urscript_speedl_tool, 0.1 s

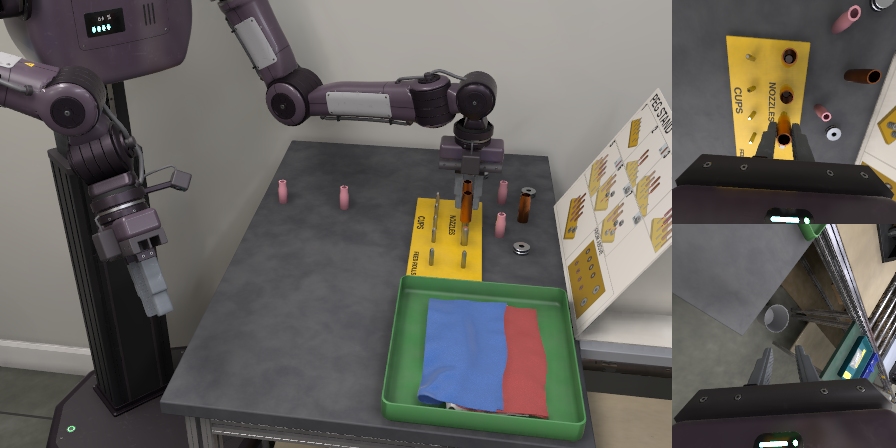R -235 601 812, 33 85 -42, 52 -53 -67, 31. L 238 697 1257, 0 100 0, 98 0 -18, 20. Base. Camera 1604, 0 51 86, 100 1 0

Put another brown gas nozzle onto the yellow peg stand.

speedl(in_tool([0.000, 0.000, 0.000, 0.00, 0.00, 0.00]), a=5) # right
rq_move(182) # right
speedl(in_tool([-0.001, -0.001, 0.028, 0.00, 0.00, 0.00]), a=5) # left
rq_move(216) # left
set_base([0.000, 0.000, 0.00])
